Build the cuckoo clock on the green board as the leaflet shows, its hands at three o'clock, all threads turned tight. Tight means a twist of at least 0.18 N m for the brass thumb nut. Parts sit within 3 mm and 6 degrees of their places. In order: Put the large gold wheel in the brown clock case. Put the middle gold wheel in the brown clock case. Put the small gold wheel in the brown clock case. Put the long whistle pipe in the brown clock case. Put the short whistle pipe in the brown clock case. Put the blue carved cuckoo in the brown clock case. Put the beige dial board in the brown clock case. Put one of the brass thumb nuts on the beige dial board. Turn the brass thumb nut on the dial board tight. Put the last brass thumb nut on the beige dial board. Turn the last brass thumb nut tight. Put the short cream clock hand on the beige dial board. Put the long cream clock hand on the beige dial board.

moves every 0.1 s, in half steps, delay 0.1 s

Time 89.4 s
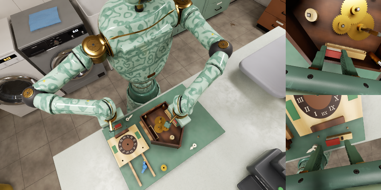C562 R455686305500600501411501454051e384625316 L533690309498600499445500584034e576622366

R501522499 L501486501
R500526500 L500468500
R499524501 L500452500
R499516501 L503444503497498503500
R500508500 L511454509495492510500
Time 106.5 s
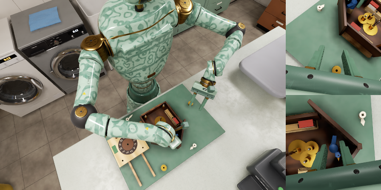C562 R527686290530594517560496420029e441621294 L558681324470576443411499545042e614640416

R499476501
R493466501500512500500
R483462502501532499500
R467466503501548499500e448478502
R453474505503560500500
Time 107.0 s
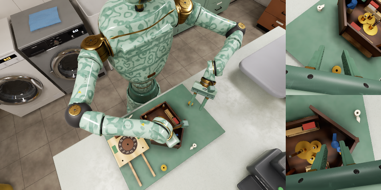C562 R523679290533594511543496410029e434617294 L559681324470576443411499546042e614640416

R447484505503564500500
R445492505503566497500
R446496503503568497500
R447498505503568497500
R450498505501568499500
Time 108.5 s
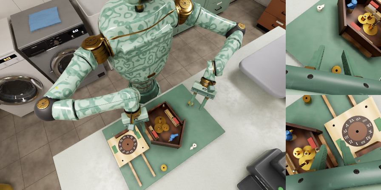C562 R483676293508592461401502485032e409617299 L558681324470576443411499546042e614640416

R450502505499568499500
R450504505499568499500
R450506505500568500500
R447510505499568501500
R446514503499566501500e494502503
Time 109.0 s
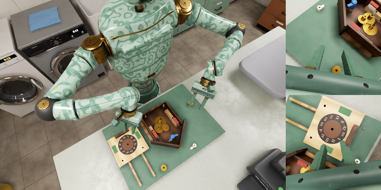C562 R470678294484591462411504546032e409618299 L558681324470576443411499545042e614640416

R449520503499564501500e494498503
R455528504499562501500e499502501
R467530503499552501500e501506499
R483526502499536501500e507506496
R494516503500520500500
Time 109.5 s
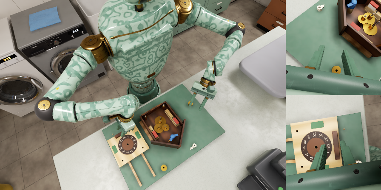C562 R460685294467590473444504583032e408619300 L558681324470576443411499546042e614640416

R499506501
hold
hold
hold
R499506501
R497514503
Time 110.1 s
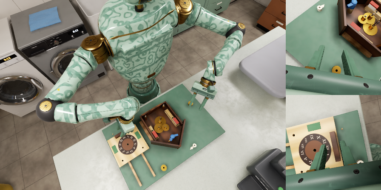C562 R460686294466591474447504585032e408620299 L558681324470576443411499545042e614640416

R499524501500500503500
R500528500
R500526500500500500500
R499518501
R499510501
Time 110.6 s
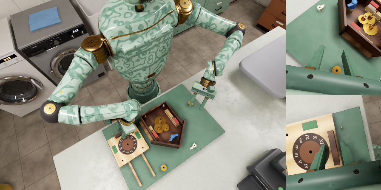C562 R459692294465590474447504585032e410623299 L558681324470576443411499545042e614640416

hold
hold
R499498501500500500468
R499498501
hold
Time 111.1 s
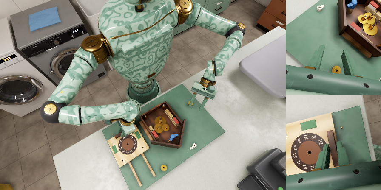C562 R459693294465590474447504585013e409623299 L558681324470576443411499545042e614640416

hold
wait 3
R500486500
R499468499500494500500
R490446492500474500500
R482430486500456500500
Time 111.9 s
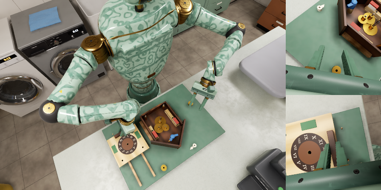C562 R459688294467590473443503582013e407620300 L558681324470576443411499545042e614640416

R481422479500444500500
R487422477499438501500
R496424471499436501500
R504428469500436503500
R510432475500436503500
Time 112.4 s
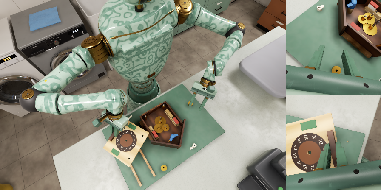C562 R456668288485591460409503541013e391612309 L558681324470576443411499546042e614640416

R515436484499436501500
R523440490499436501500
R531444493499436501500
R544452495500436500500e497486506
R551460497500436500500e504484499
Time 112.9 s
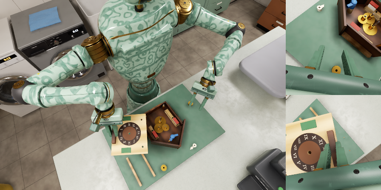C562 R463653284509591459402501482013e386610314 L558681324470576443411499545042e614640416

R559468500499436499500e516484491
R566476504499436499500
R575482508500436500500
R579488512500436500500
R583494517499436499500
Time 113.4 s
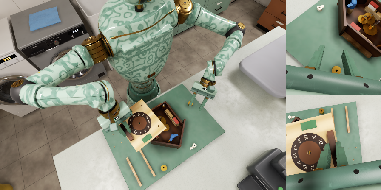C562 R480646285530591471429501430013e394606309 L558681324470576443411499545042e614640416

R584502521499436499500
R584512524500436500500
R584522527500436500500
R582534528499434499500
R578548529499434499500e566508472
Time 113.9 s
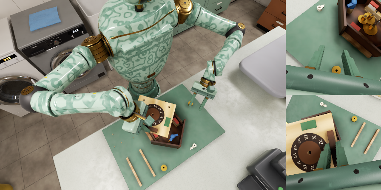C562 R502649290541591492481500402013e410605300 L558681324470576443411499545042e614640416

R568560527500436500500
R560568527500438500500
R548574523499440499500
R537572520500444500500
R523556517500460500500
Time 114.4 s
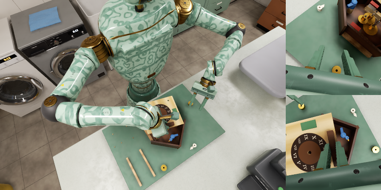C562 R519665297540591516538499407013e427611295 L558681324470576443411499545042e614640416

R512538510500474500500
R504518507
R500506503500496500500
hold
hold
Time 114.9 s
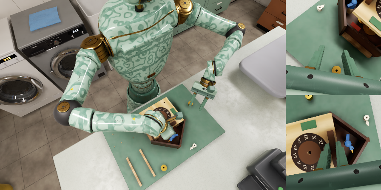C562 R521672298536590522553499415013e430614294 L558681324470576443411499546042e614640416

R500504500501500501500
R500512500
R499518501501500501500
R499518501
R499518501
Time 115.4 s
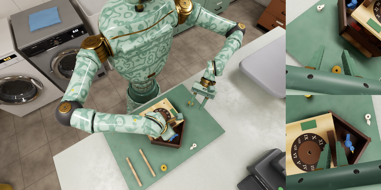C562 R521675298536591523553500415013e431616294 L558681324470576443411499545042e614640416

R500518500
R500514500
R500512500
hold
R499502501
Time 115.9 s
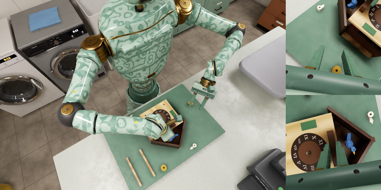C562 R521680298536591523553500415013e431618294 L558681324470576443411499545042e614640416

hold
hold
R499506501
R500514500
R500516500
R499514501
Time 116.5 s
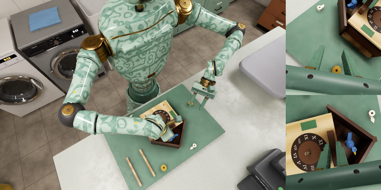C562 R521682298535591523553501415013e431619294 L558681324470576443411499545042e614640416

hold
hold
R499504501500500500510
R499504501500500500508
hold
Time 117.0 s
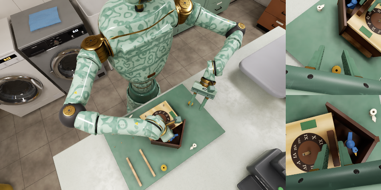C562 R521683298536591523553501415021e431620294 L558681324470576443411499545042e614640416

hold
R501496501
R501486501 L498496507506496497500
R500474500 L498494515515492492500
R497468494500500503500 L497498530528486486500
R496468487498498504500 L497506541539480483503
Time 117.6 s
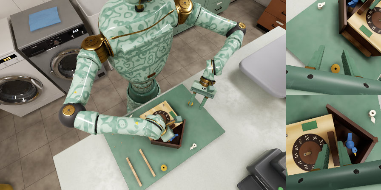C562 R521680298535591523553501415021e431617294 L558680326475581448409499542042e614637413

R494476470497496506500 L498514542548474481500
R491488451494496508511 L498522540553472481500
R486498426489494515500 L497530530553474484500
R483502407486490521512 L498534521549476488500
R483506399483488523500 L499530514537482490500
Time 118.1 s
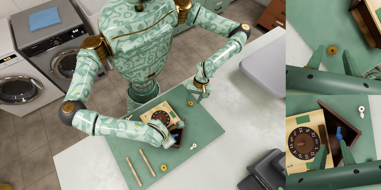C562 R519676285526595519557501418044e437613294 L557686336496599485402499520045e607629396

R482512397482488525500 L500522508524488494500
R482522403482490522500 L500512503
R483532413483492520500
R486544431484492518500 L499498501500500500500
R491548451485492513500
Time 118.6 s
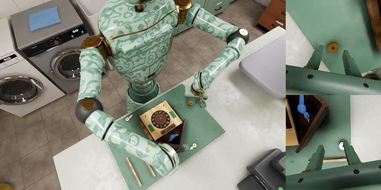C562 R514682260506600507564502423044e453613295 L557690337500600499401500512045e605629391

R494542473490496509500
R498532489493498507500 L500500500
R500518497
hold
hold
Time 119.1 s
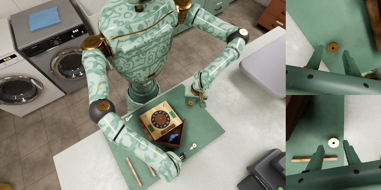C562 R514690254499600501566501425044e458617296 L557690337500600499401500512045e605629391

R499500501
hold
R500506500
R501512501500498500500
R501520501
R501524501
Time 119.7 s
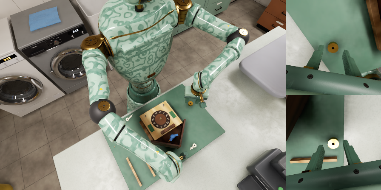C562 R514692255499600501567501426044e459619296 L557690337500600499401500512045e605629391

R499522501499500499500
R499516501
R499508501 L499498501
hold
hold
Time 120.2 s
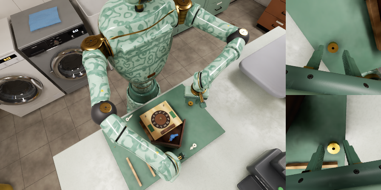C562 R514697255500600500567500426044e459621296 L557690337500600499401500512045e605629391

R500500500500500500460
R500500500500500500460
R500498503500500500460
R500498503500500500490
R500498500500500500490
